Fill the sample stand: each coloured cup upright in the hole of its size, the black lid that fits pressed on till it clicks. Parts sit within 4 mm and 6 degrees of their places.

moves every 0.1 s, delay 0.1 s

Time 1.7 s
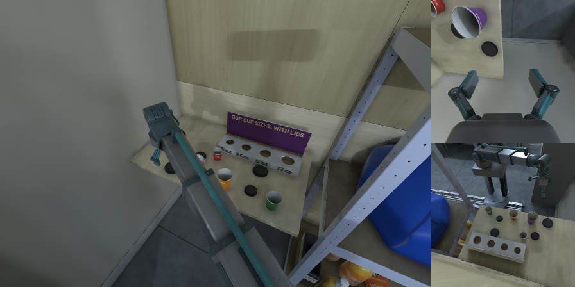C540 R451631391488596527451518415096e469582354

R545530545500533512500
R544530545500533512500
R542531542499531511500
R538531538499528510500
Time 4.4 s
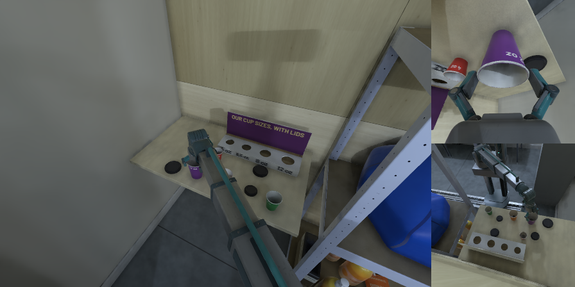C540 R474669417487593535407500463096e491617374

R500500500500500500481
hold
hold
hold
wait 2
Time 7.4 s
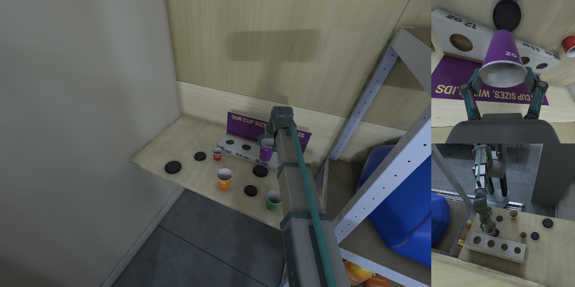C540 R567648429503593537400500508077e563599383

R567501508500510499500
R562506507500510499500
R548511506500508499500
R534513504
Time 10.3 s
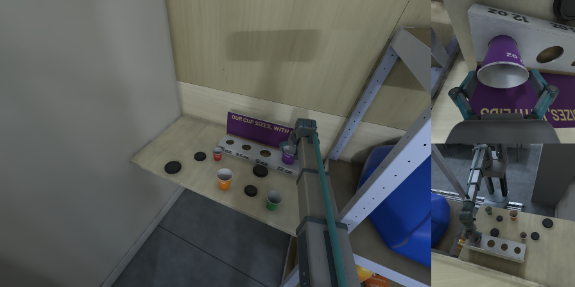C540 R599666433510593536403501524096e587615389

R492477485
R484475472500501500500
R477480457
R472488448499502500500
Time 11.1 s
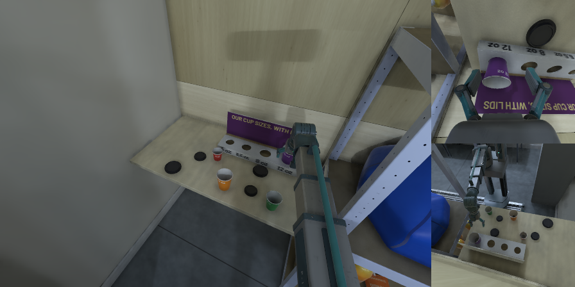C540 R586657410510593535404501526085e576607368

R468503441
R467504441499502500500
R468506440
R468508441499502501500
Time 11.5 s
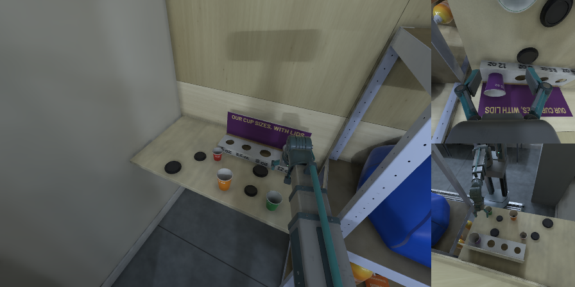C540 R575658391511593534404500528085e567609349

R470511444
R473515450499502501500
R479516461
R485516473
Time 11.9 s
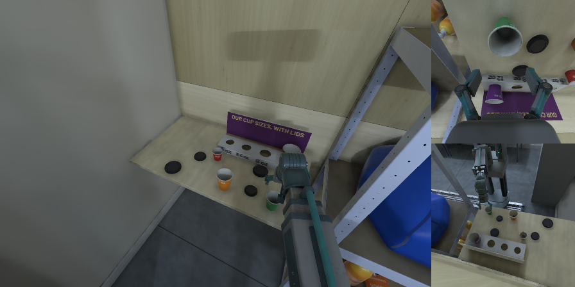C540 R566662373511594534405500530085e558612331

R492511485
hold
R499502498
hold
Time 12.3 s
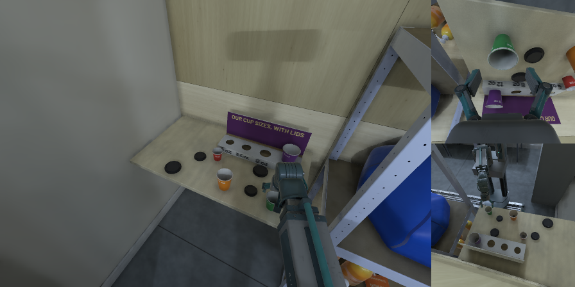C540 R563665368511594533405500531086e555615324

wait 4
R500507500
R500515501
R500521502
R501524503
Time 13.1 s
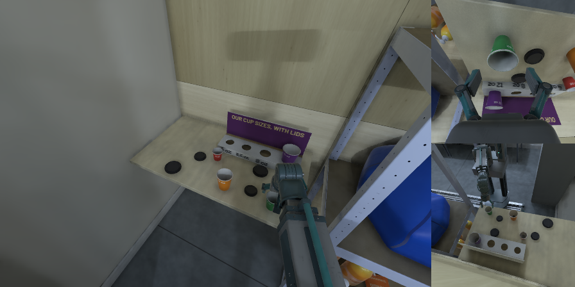C540 R563667368511594533405500531085e555616324

R501523504
R501521503
R501514502
hold
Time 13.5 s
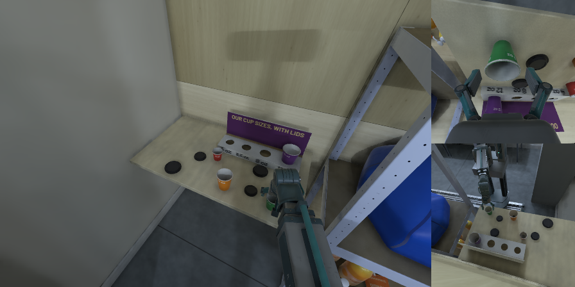C540 R563675369511594533405500531086e555622325

hold
hold
hold
R500500500500500500471
hold
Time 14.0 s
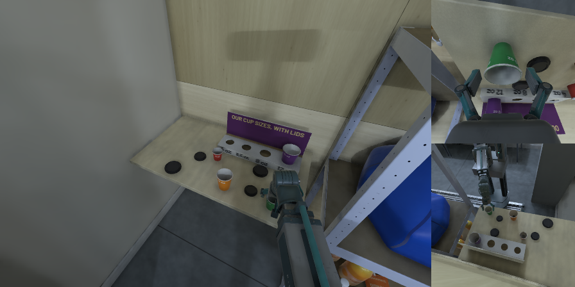C540 R563677369511594533405500531086e555624326

hold
hold
hold
hold
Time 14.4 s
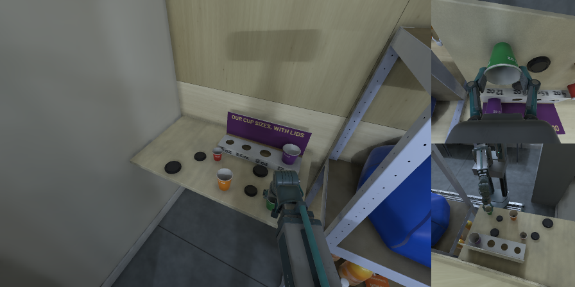C540 R563677369511594533405500531061e555624326

hold
hold
hold
hold
R500491502
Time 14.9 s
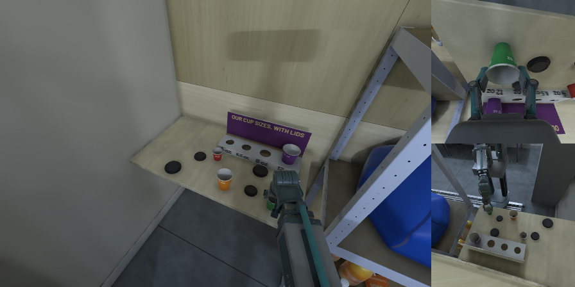C540 R563677369511594533405500531057e555624326

R499482505
R496472519500499500500
R493469534500497500500
R490472551500495500500
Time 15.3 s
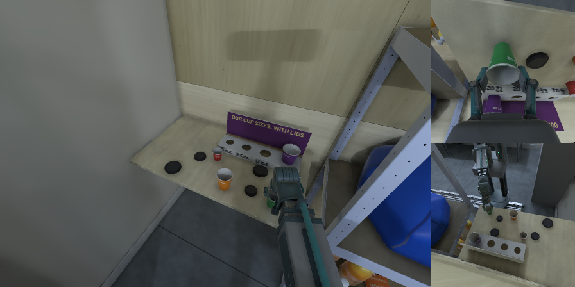C540 R563672371511594533405500531057e555620327

R488479562500493500500
R486484567500493500500
R486488570500493500500
R486489571501493500500
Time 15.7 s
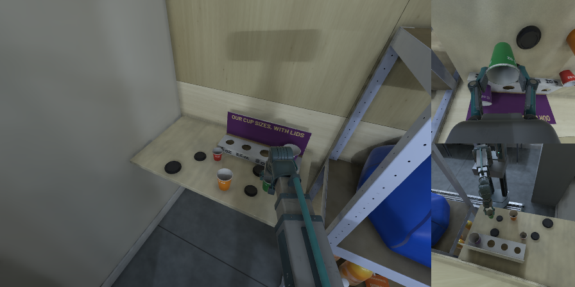C540 R559664389509594534403500524057e553613345

R486490571501493500500
R485490571501493500500
R485490571500493500500
R485490571500493500500
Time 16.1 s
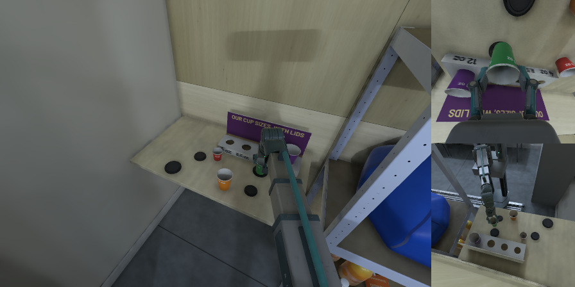C540 R555661412506594534401500517057e551610367

R486490571500492500500
R486491571501492500500
R486493570501492500500
R486499568501493500500
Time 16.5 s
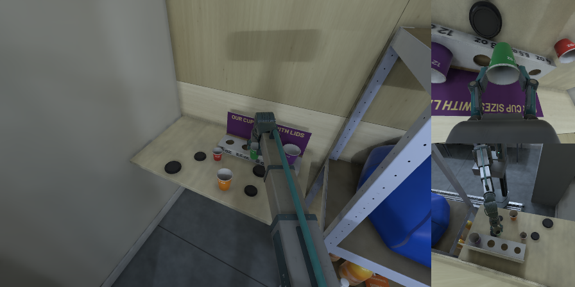C540 R550658435503594534400500508057e548607390

R487505563500493500500
R490511550500495500500
R493513535500496500500
R496511519
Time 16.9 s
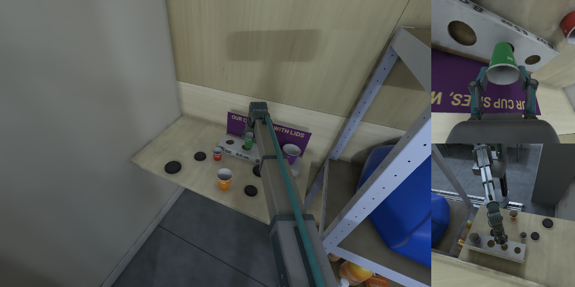C540 R546658455501594535400500501057e546607411

hold
hold
hold
hold
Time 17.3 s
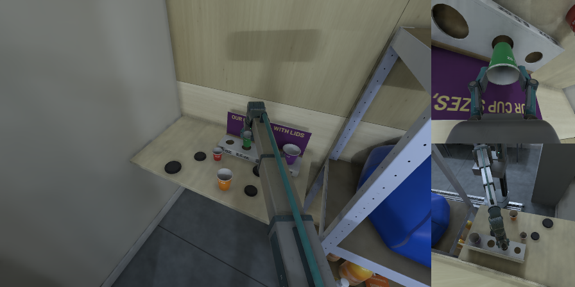C540 R545661460500594535400500499057e545610415

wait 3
R500506500
R500512500
R500518500
R500520500
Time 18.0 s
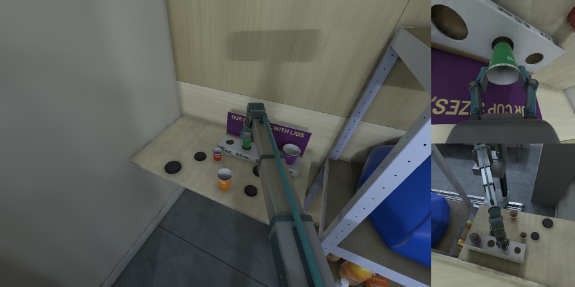C540 R545663460500594535400500499057e545611415

R500521500500500501500
R500521500
R500520500
R500517500500500500529
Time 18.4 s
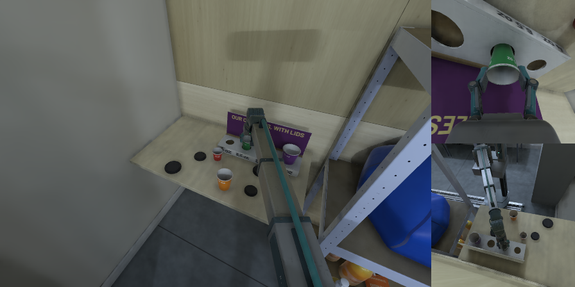C540 R545670460499594535400500499057e546617415

R500512499
hold
hold
hold
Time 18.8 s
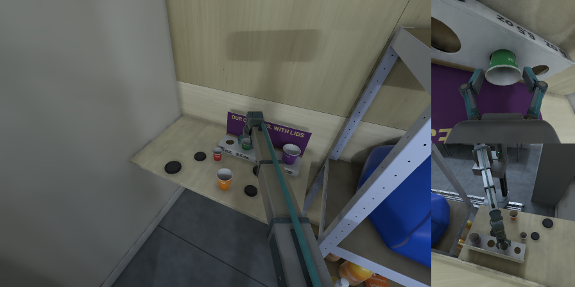C540 R545674460499594535400500499083e546621415

hold
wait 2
R499491500
R496482499500500500492
R483474494501498500500
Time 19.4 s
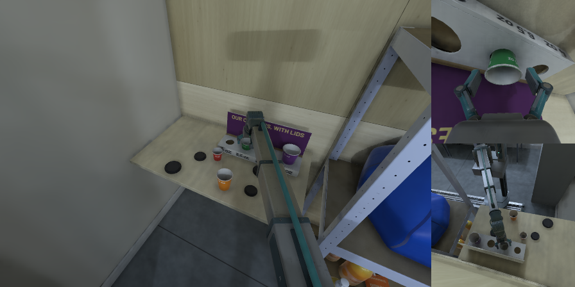C540 R545673460499594535400500499086e546621415

R467473488501496500500
R451477482502494500500
R441484479502492500500
R436493477502491500500
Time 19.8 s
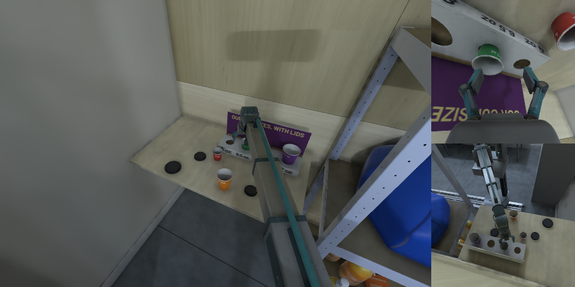C540 R534664456498593536400500494078e539614412

R434499477503490501500
R436505477503491501500
R442510479502492501500
R454514483501494500500
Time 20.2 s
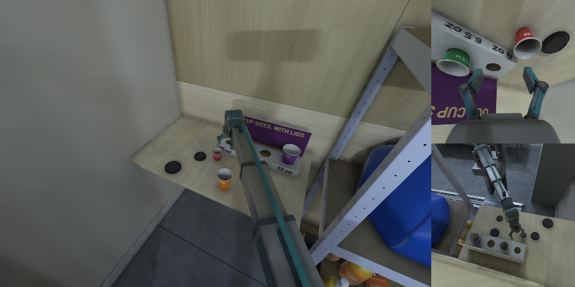C540 R513664449494592539401500484078e523613403

R468515488501495500500
R482511493
R492506497
hold
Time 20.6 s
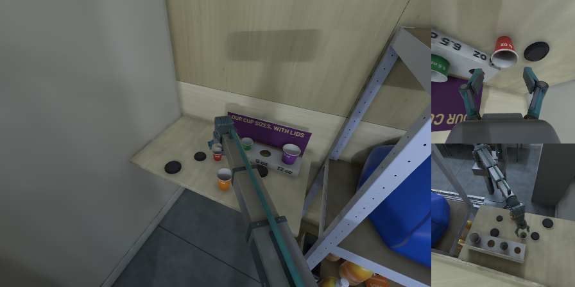C540 R503668445492592539402500479078e513617398

R499501500
hold
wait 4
R500507501
R499514502
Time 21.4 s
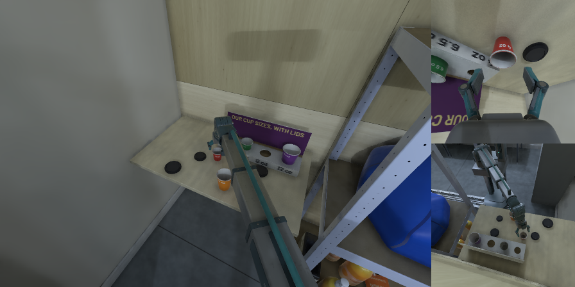C540 R503669445492592539402500479078e513618398

R499521504
R499524504
R499524504
R499520504
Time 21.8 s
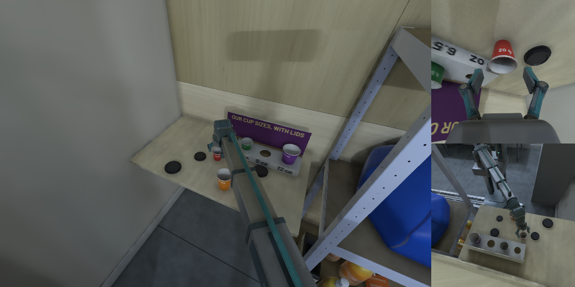C540 R503674446492592539402500479078e512622399

R499514503
hold
hold
hold
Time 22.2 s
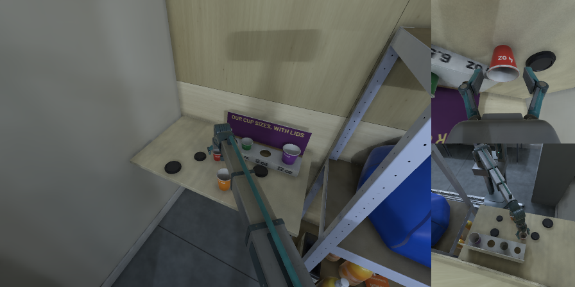C540 R502680447492592539402500479078e512627400

hold
R500500500500500500471
hold
hold
hold
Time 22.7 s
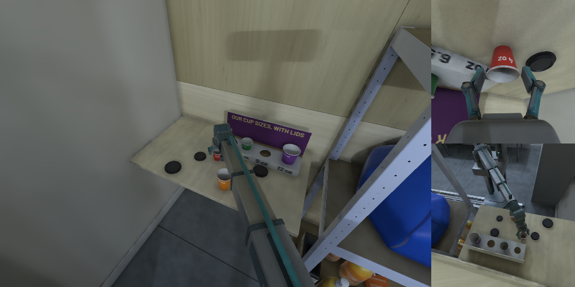C540 R502680447492592539402500479067e512627400

hold
hold
R500500500
hold
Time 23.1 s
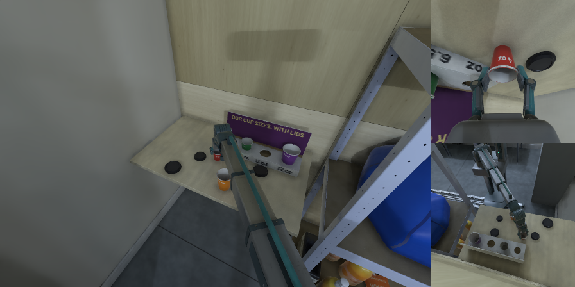C540 R502680447492592539402500479051e512627400

hold
R500491501
R502480502
R508465510500501500500
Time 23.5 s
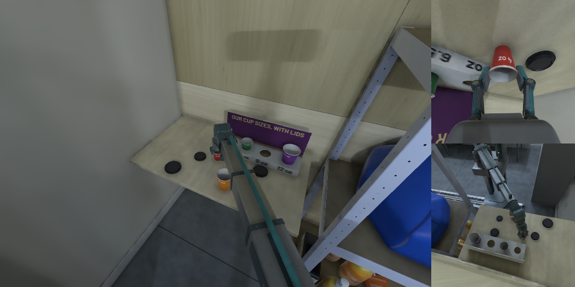C540 R502678447492592539402500479050e512627400

R516457521500502500500
R526457535500504500500
R535464545500505500500
R539476551500506500500
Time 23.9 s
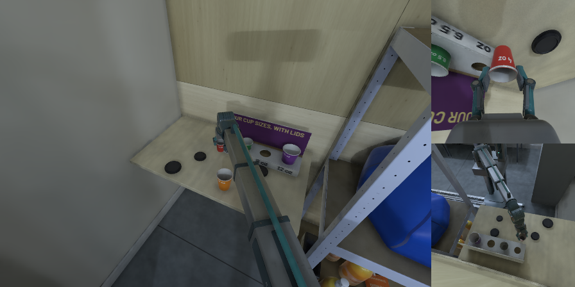C540 R508666454493592539402500482050e515616406

R539489551500506500500
R532501541500505500500
R523509529500504500500
R513509516
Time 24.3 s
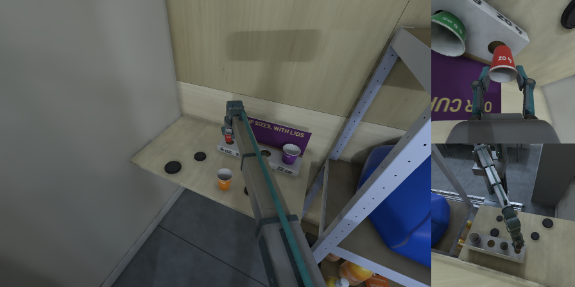C540 R519662469495592539401500488050e524611421

hold
R502503503
hold
hold
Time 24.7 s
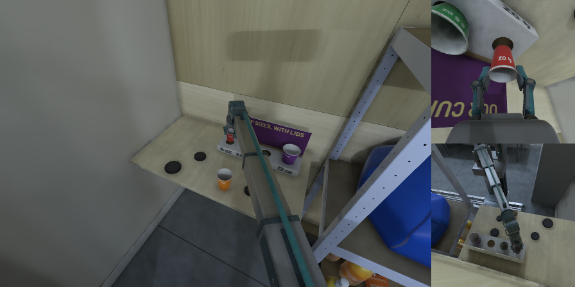C540 R522664472495592540401500489050e527613425

hold
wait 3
R500506500
R500512499
R500518499
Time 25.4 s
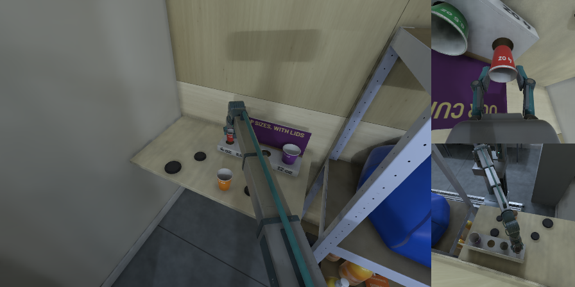C540 R522665472496592540401500489050e527614425

R500520500
R500520500501500500500
R500521500
R500520500
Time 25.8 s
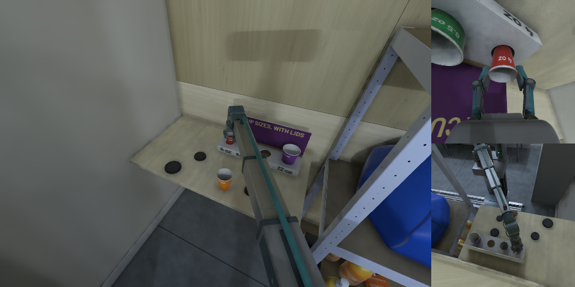C540 R522671472496592540401500489050e527619425

R500517500500500500528
R500511500
hold
hold
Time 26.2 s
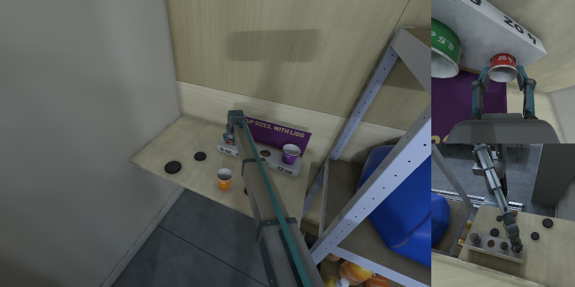C540 R522676472496591540401500489055e527624424

hold
hold
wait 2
R499492499
R499483496500500500518
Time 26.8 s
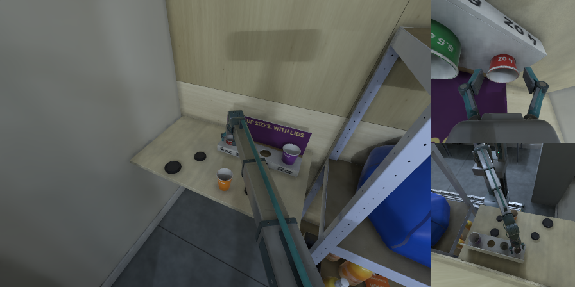C540 R522677472496591540401500489078e527625424

R497473484
R496468469500499500500
R493470453499498500500
R492476441499497500500
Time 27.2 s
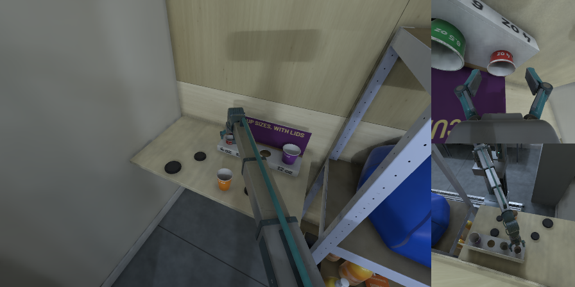C540 R521670468495591540401500489091e526618420

R491482435499497500500
R490486432499497500500
R490489431498497500500
R490489431498497500500
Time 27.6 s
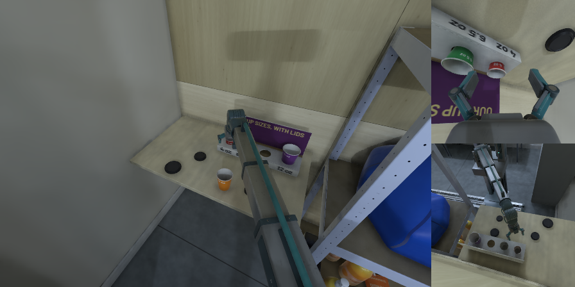C540 R518663448494592539401500486096e525612401

R491489431498497500500
R490489431499497500500
R490491431499497500500
R490494431499497500500
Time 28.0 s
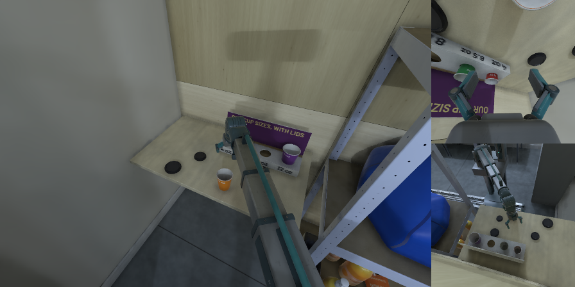C540 R515659426493592538402500482096e523609380

R491499434498497500500
R492505439498497500500
R494511453
R496513467
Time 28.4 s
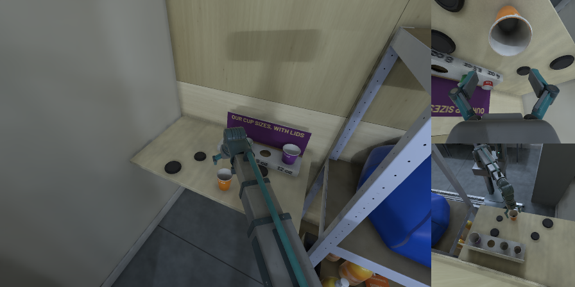C540 R512658404492593536402500479096e521608360

R497510482
R498506491
hold
hold
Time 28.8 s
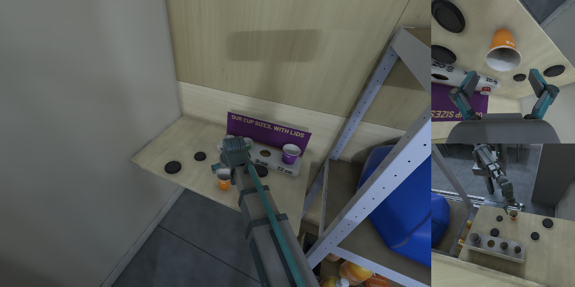C540 R511661396492593536402500478096e521611351

R500500500
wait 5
R500507501500499499500
R499514503
R499521504
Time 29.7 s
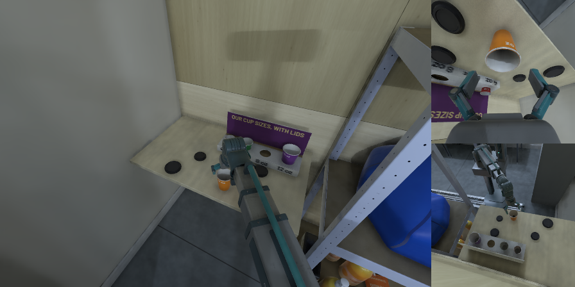C540 R511662396492593535402500478096e521612351

R499524505
R499524504
R499520504
R499514502
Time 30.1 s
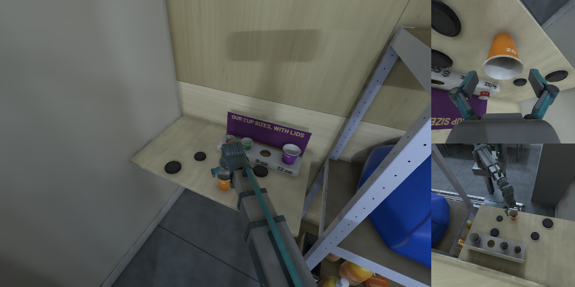C540 R510669397492593535403500477096e520618353

R500507501
hold
hold
hold
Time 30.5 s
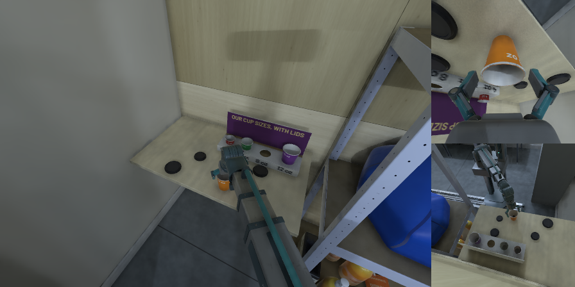C540 R510673398492593535403500477096e520620353

R500500500500500500471
hold
hold
hold
hold
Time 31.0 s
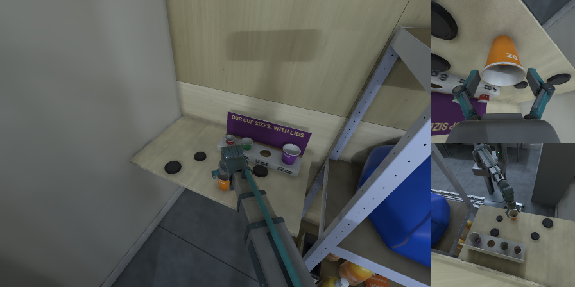C540 R510673398492593535403500477084e520620353

hold
hold
hold
hold
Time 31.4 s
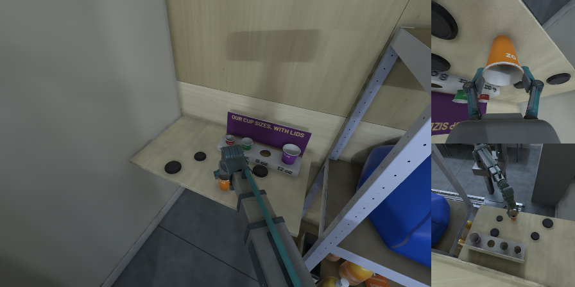C540 R510672398492593535403500477069e520620353

hold
R500493501
R503484503
R513473511500502500500
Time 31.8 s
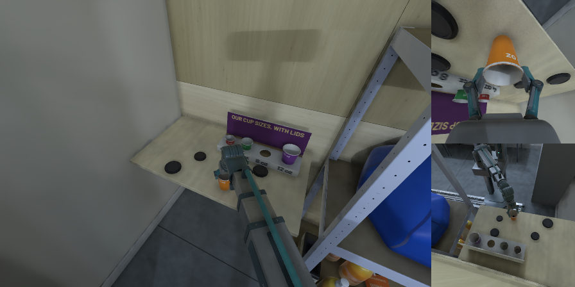C540 R510671398492593535403500477068e520620353

R525468521500503500500
R538471532500506500500
R546476539500508500500
R551482542500508500500
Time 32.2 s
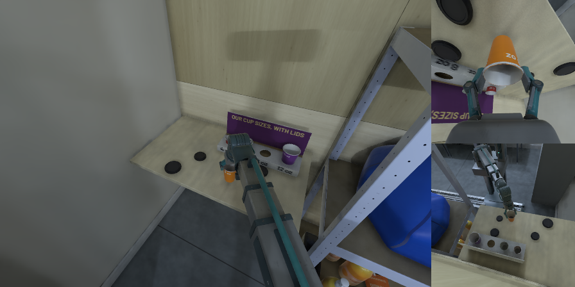C540 R519662405493593536402500482068e525612358

R554485544500508500500
R555487544500508500500
R555488545500509500500
R555488545500509500500
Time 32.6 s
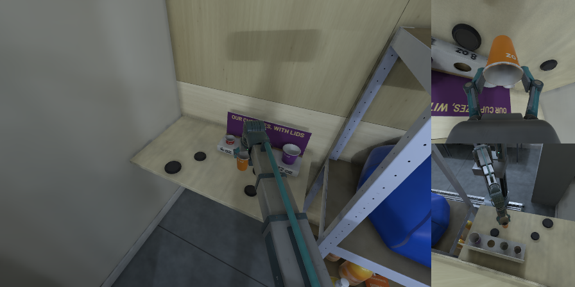C540 R536657419496593536400500490068e538608372

R555489545500509499500
R555490545501509499500
R555492544501509499500
R553498543501509500500
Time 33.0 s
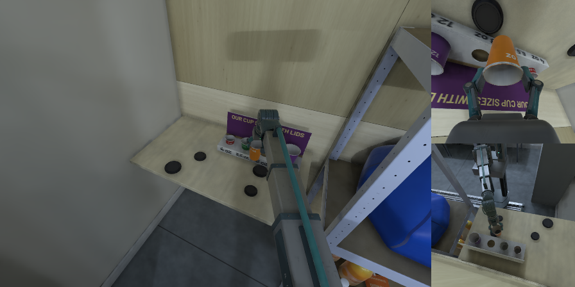C540 R553654433500593536400500501068e551604386

R548504539500508500500
R538510531500506500500
R526512522500504499500
R515510512
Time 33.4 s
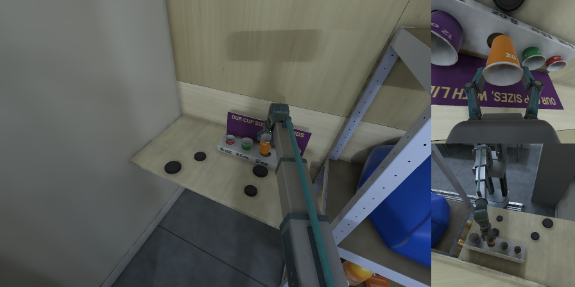C540 R568655445503593536400500509068e563604399

hold
R503502502500501500500
hold
R500500500
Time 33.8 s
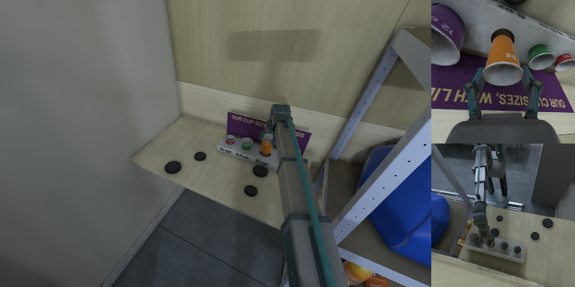C540 R571657447504593536401500510068e566606402

hold
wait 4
R500506500
R499512500
R499518500
